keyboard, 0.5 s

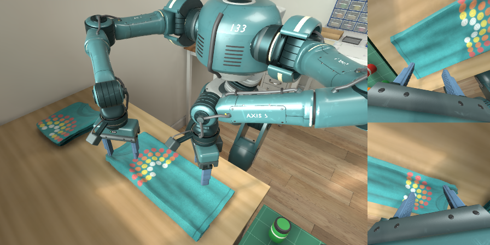R -181 502 455, -1 100 0, -99 -1 15, 70. L 51 501 392, 0 100 -1, -18 1 98, 70. Base. Camera 1390, 0 64 77, 100 0 0

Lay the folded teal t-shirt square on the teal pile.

R> d25 f9 s20 e16 L> a14 f8 w46 q18
